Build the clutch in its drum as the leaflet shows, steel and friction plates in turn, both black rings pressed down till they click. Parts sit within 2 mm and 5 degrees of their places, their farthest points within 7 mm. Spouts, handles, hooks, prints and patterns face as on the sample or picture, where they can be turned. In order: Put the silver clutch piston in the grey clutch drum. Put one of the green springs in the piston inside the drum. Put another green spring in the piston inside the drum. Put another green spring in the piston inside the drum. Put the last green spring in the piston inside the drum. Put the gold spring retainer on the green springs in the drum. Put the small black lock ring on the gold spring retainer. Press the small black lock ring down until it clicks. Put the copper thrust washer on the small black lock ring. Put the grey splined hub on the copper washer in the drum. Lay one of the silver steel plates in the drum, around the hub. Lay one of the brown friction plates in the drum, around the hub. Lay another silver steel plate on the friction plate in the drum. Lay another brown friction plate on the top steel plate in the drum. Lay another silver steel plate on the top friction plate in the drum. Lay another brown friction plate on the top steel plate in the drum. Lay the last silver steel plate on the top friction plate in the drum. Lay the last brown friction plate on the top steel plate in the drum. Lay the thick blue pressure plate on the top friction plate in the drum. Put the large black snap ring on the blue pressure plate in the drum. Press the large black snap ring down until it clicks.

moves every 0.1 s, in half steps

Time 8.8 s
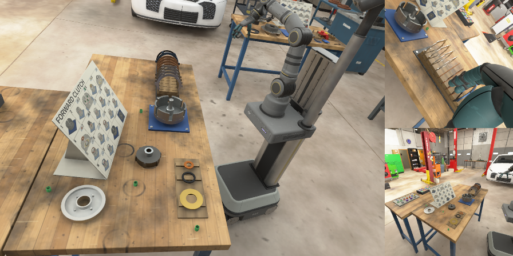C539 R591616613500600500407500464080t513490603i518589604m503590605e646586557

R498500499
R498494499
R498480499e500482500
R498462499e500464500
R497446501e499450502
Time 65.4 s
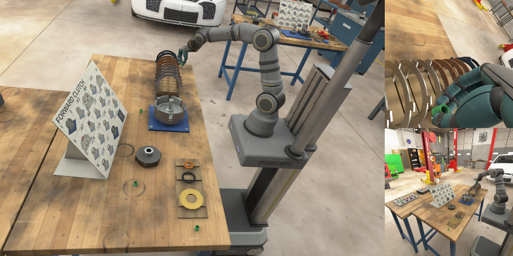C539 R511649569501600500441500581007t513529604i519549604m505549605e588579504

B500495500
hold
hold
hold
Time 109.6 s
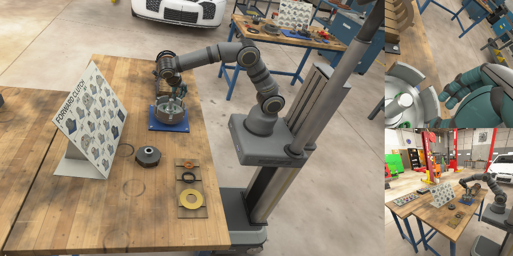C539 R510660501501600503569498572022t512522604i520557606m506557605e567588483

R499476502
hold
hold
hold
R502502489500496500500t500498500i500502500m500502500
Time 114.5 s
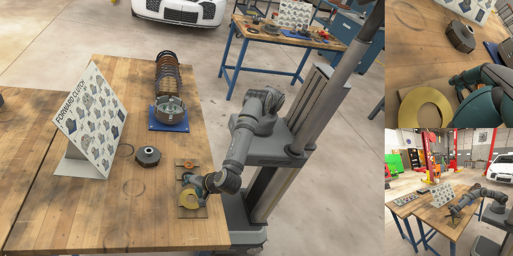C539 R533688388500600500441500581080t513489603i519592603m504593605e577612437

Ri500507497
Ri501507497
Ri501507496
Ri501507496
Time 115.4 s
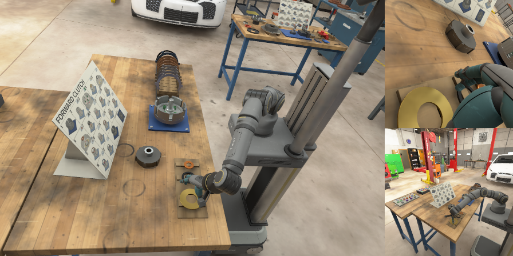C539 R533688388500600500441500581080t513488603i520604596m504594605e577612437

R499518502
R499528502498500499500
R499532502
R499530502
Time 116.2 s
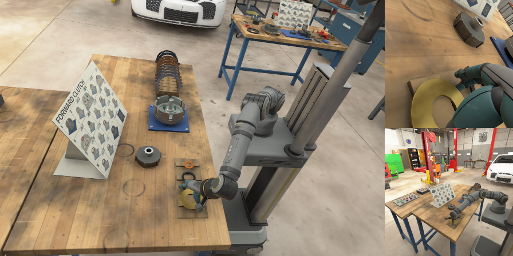C539 R533695388500600500441500581080t513488603i520605596m504594605e576616435

hold
Rt501509502
Rt502514503
Rt502516503
Rt501513502
Rt499508501m499499500
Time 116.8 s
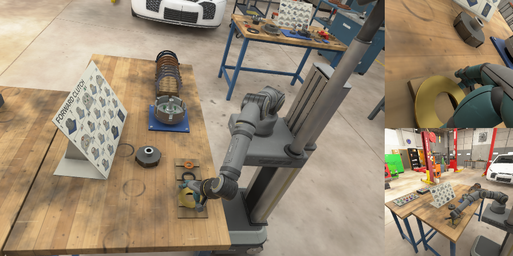C539 R533695388500600500441501581080t515500605i520605596m504596604e576616435

Rm499496500
Rm499492501
Rm500490502
Rm501488502
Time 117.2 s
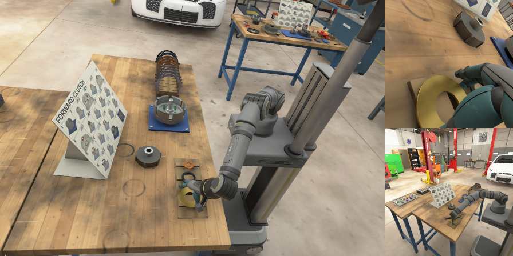C539 R533695388500600500441501581080t514501606i520605596m502596604e576616435

Rm502486503
hold
hold
hold
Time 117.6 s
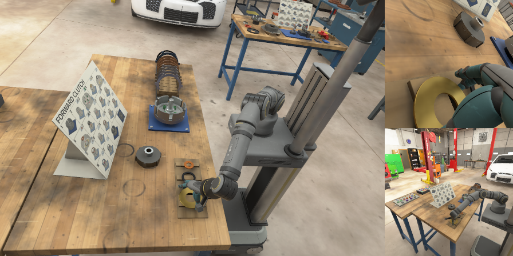C539 R533695388500600500441501581080t514498605i520605596m504592605e576616435

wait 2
R499496502
R499488502
R499478502
R499454506
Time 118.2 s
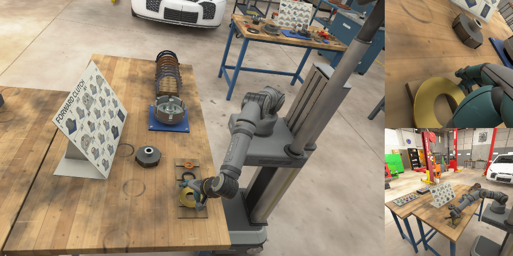C539 R533693388500600500441501581080t514498605i520605596m504592605e576615436

R497430512500498500500e498458522
R491410534500496500500
R486406559500492500500
R478412584500490500500
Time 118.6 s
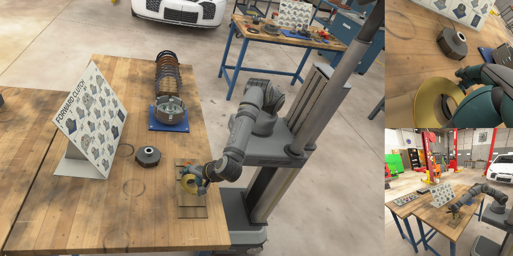C539 R531678394500600499438501579080t514498605i520605596m504592605e576604442

R476420600500488500500
R473428605500488500500
R473432607501486498500
R472438609503486499500
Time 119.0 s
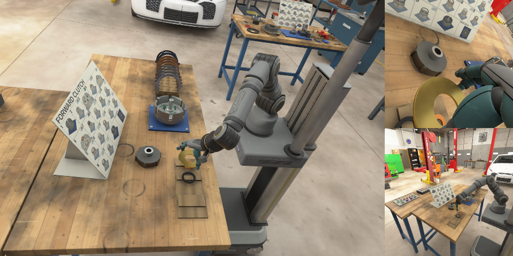C539 R527665413500600499432501573080t514498605i520605596m504591605e580588457

R470444613503486499500
R471452615500486500500
R469462619500486500500
R470474622500486500500
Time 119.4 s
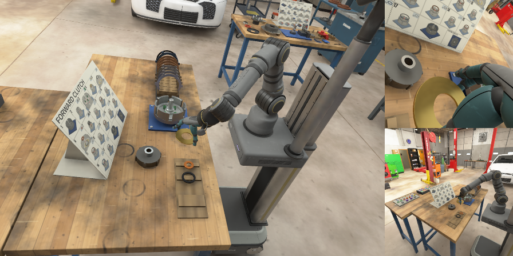C539 R522658433500600499426501567080t514498605i520605596m504591605e588578471

R469484623500486500500
R469494623500484500500
R468502625500484500500
R468506625502484501500
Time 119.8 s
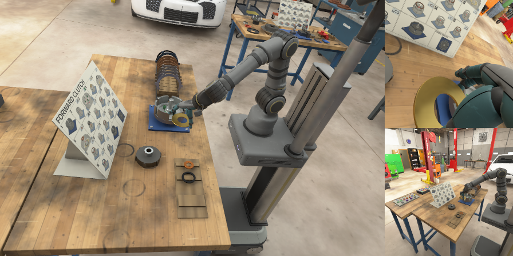C539 R516657455500600499419501559080t514498605i520605596m504591605e597574479

R468508625500484500500
R469508623500484500500
R469508623500484500500
R469508623502486501500
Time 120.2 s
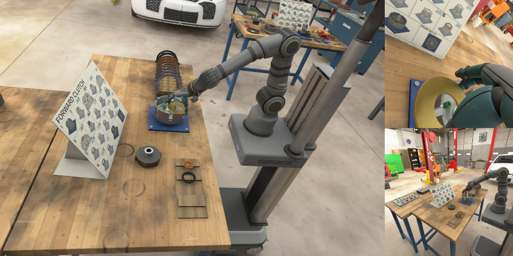C539 R511659477501600499414501551080t514498605i520605596m504591605e600573484

R468508625502486501500
R468512625500486500500
R469516619500484500500
R475538597500488500500
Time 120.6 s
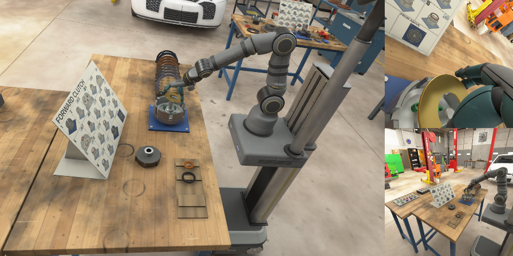C539 R506661499501600499410501543080t514499605i520605596m504589606e598573487

R482558569502490501500
R490562536
R496548514
R499526502
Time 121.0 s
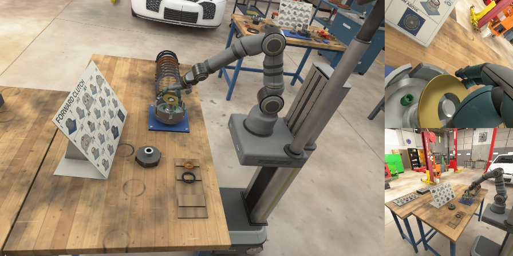C539 R504671506501600500408501540080t514499605i520605596m504589606e590575489

hold
hold
hold
R497500501502500497500
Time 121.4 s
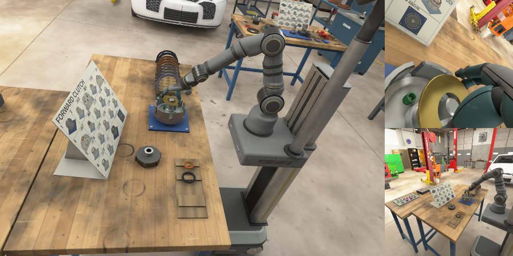C539 R504672505501600500408501540080t514499605i520605596m504589606e589576488

R498504499502500492500
R497512498506500485500
R496518495511500478500
R496528495513502475500
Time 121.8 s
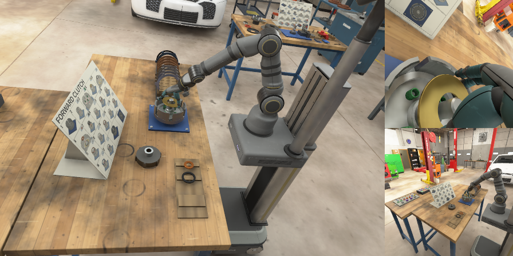C539 R504674505511599504409508540080t514499605i520605596m504589606e586577488

R496534495510502476500
R497538498507500484500
R498538499
R500532500
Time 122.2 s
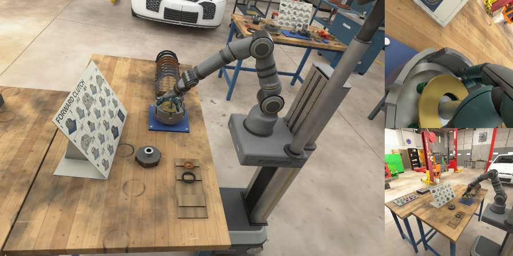C539 R504681505520598508410515541080t514499605i520605596m504589605e579580487

R500526500
Rm498509498
Rm497513497
R501502503i500502499m495514496
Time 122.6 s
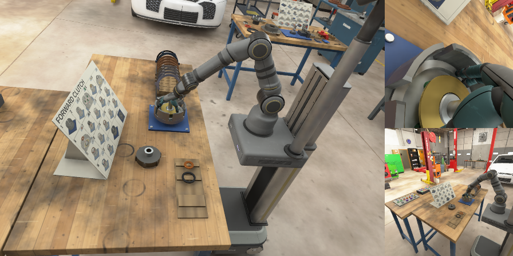C539 R504684504520598509410515541080t514501606i520606595m503599604e577581487

Ri501505496m498505498
Ri501505495m501495501
Ri501505495m503492502
Rt498496500i500500501m502500501
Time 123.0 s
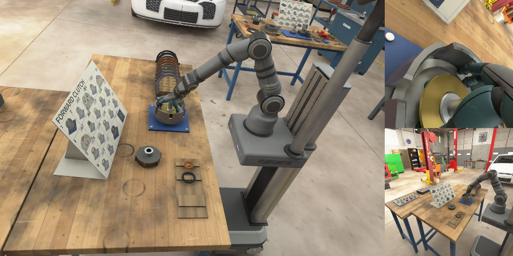C539 R504684504520598508410515541080t514501606i520609592m503595604e577581487

Rt497497500i500495505m501504500
Rt496498500i499495505m500507499
Rt498497499i499494504m500503499
Rt500499500i499494504m500504498
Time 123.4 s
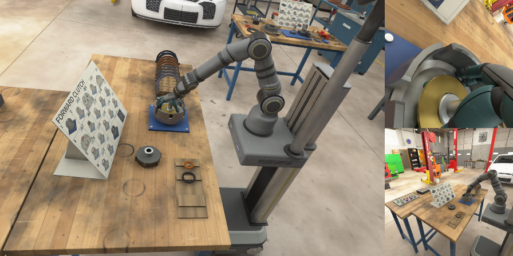C539 R504683505520598508410514541080t511498605i519604597m503599604e577581487

Rm500505497
Rt501500500i500503498m500507496
Ri501506496m500508496
Rt501500500i502506496m500508496
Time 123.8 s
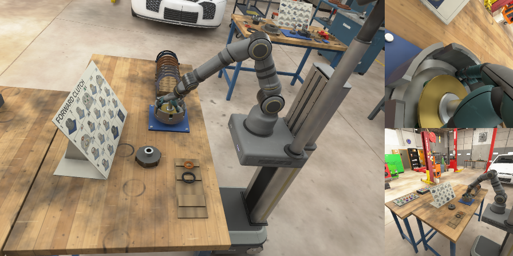C539 R504683505519598508410514541080t512497605i519607595m504601603e577581487

Ri503505496m499508497
Ri501502498
Ri500499500m499506498
Ri499499501m499505499
